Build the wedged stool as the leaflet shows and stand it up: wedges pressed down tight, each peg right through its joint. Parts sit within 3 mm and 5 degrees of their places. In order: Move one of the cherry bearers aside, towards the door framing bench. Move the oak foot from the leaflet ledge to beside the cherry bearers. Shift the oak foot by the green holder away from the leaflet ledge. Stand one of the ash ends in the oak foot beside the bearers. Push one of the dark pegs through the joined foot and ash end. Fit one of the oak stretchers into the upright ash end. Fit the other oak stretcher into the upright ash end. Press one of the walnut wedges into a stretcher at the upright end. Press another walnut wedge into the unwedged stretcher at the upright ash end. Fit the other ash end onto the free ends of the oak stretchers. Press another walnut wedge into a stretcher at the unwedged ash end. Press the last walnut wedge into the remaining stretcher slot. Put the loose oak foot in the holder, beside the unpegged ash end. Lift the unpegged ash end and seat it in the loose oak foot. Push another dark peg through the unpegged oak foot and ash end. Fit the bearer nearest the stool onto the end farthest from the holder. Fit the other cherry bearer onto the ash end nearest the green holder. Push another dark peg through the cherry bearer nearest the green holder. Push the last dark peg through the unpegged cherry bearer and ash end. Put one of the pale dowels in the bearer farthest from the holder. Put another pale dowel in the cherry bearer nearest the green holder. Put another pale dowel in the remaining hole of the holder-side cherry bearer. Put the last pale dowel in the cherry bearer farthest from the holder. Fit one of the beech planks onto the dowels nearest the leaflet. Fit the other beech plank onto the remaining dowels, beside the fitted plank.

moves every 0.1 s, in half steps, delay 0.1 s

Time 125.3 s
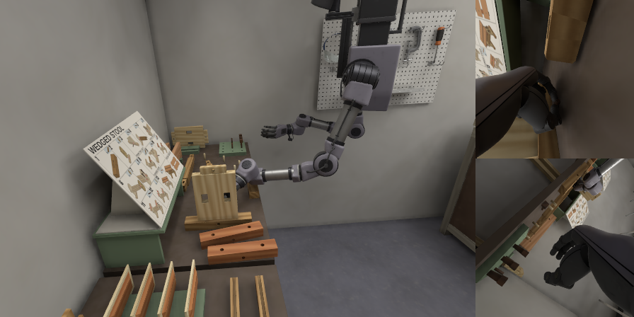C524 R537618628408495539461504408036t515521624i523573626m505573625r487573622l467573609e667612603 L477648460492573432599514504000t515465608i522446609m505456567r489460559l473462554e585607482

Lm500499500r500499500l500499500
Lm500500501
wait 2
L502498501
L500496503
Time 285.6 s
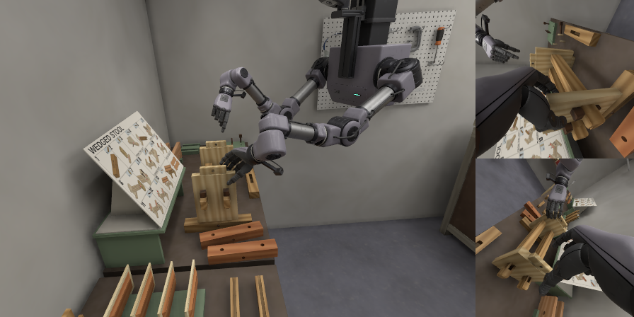C524 R477571524467594497499497400049t515503627i525592626m505544575r489540566l473538560e551574564 L492594444429570497504500400046t515484624i523423625m505423625r486422622l465422609e592570463

R475502568514536496500t500501498i499490500 L533426489502498501500
R486526567511536496500t500504499i499490500 L543438476503496503500
R493542567510536498500t500508500i499490500 L562452466505494504500
R496546567511536499500t500510500i500495500 L582466464505494504500
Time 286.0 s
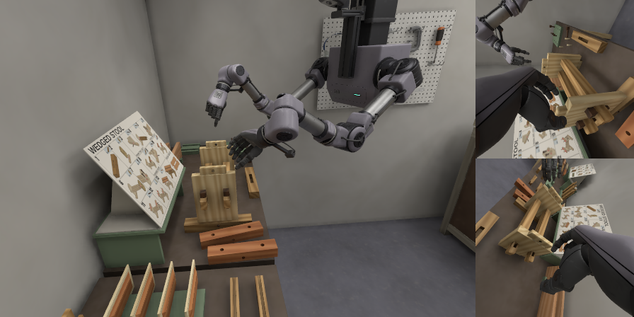C524 R473573540472595514472506404040t515507625i523579626m505544575r489540566l473538560e551577569 L501579440428569496507501400046t515484624i523423625m505423625r486422622l465422609e598574457

R499544570513536500500t500510500i499495500 L596478473503496503500
R502540569512536502500t500508500 L601480488502500501500
R506540570512536502500t500499499i499495499 L600484505498504499500
R508538572512536502500t501510498i499486497m500500497r500501498l500500498 L594488519498508496500
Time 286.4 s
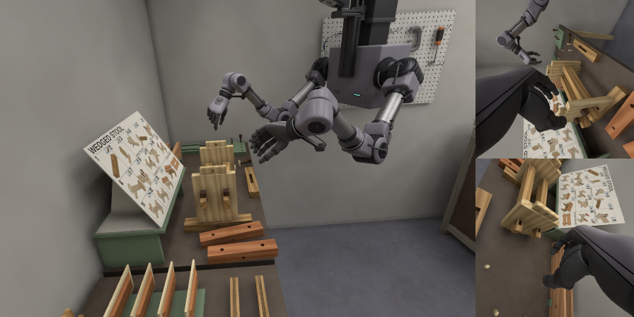C524 R473583555478593529447513416026t515518625i523573626m505544575r489540566l473538560e555585575 L522573436427568495509502400046t515484624i523423625m505423625r486422622l465422609e617583447

R509534573512536505500t500501500i500500501m500500499r500501500l500499500 L577494523498508496500
R511530571513536506500t500503500i500500501 L553496518498506496500
R515526573513534506500t500499501i501507501m500500502r500499501l500500501 L529498512500504497500
R518524575514534509500m500500501
